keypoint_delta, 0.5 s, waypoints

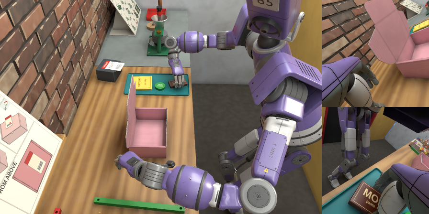R 90 952 1214, 0 100 0, 27 0 -96, 52, tips 15 12 124, 21 78 125, 4 79 125, -12 78 122. L -124 860 577, -21 95 22, 65 31 -70, 42, tips 15 -18 124, 21 -75 125, 4 -75 125, -12 -75 121. Base. Camera 1752, -1 69 73, 100 1 0

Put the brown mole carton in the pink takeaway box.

R498480498505501484496501516t500513499i500492499m500496500r500498499 L500500500503501497497499503t500500500i500500500 B500500500
